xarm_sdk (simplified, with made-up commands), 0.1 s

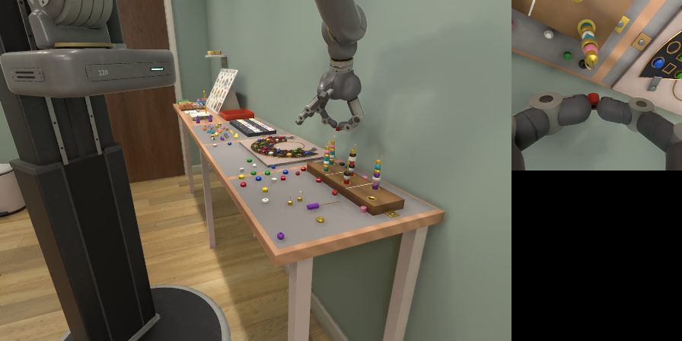R 456 488 937, -8 31 -95, -98 17 14, 4, tips 0 -17 158, 30 113 167, 0 10 160, -30 111 167. Base. Camera 693 -368 1138, -49 79 -36, 86 52 -3
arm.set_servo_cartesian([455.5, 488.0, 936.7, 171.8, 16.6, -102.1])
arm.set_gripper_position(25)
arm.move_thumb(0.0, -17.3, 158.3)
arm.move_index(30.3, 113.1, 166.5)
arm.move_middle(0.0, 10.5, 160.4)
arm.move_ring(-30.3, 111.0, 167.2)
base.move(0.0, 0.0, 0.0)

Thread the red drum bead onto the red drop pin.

arm.set_servo_cartesian([479.6, 441.4, 942.4, 173.4, 16.0, -102.2])
arm.set_gripper_position(0)
arm.move_thumb(0.0, -14.2, 156.8)
arm.move_index(30.3, 113.7, 166.1)
arm.move_middle(0.0, 6.1, 158.8)
arm.move_ring(-30.3, 110.7, 167.3)
